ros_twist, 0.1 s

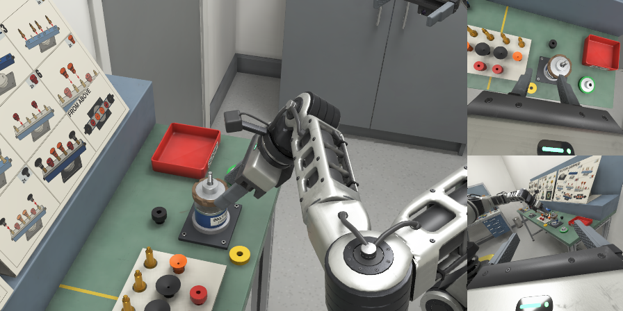R 377 -181 261, 18 98 -7, 98 -18 -6, 110. L 443 324 132, 55 19 -81, 33 -94 0, 50. Base. Camera 34 909 807, 43 -63 -65, -82 -57 1

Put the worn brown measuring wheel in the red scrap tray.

right_twist: {linear: {x: 0.000, y: 0.000, z: 0.000}, angular: {x: 0.00, y: 0.00, z: 0.00}}
right_gripper: {position: 0.110}
left_twist: {linear: {x: 0.153, y: -0.055, z: 0.037}, angular: {x: 0.05, y: -0.08, z: -0.41}}
left_gripper: {position: 0.050}
cmd_vel: {linear: {x: 0.000, y: 0.000}, angular: {z: 0.00}}
